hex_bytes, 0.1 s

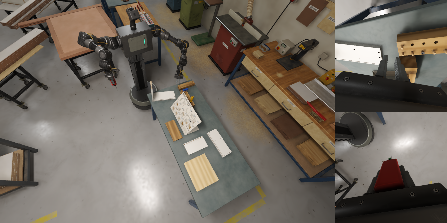R -496 1078 915, 0 100 1, 33 1 -94, 42. L 190 1464 1233, -5 91 -41, 100 4 -3, 19. Base. Camera 1575, 3 88 48, 100 -4 0

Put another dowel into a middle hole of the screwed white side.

800800800800800800B4E8218508177DE8307E1D43800800800
